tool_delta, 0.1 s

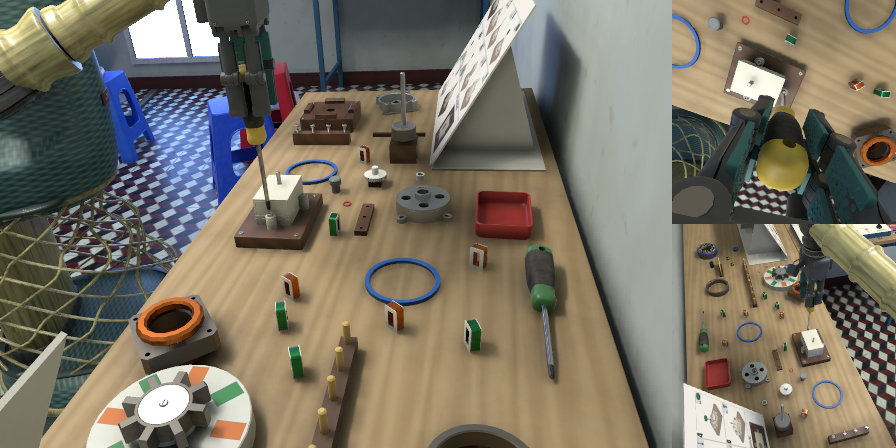R -123 209 685, -1 100 0, -11 0 -99, 31. Camera 423, -4 51 86, 100 8 0

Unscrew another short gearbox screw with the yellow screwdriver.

R501499507500500481491
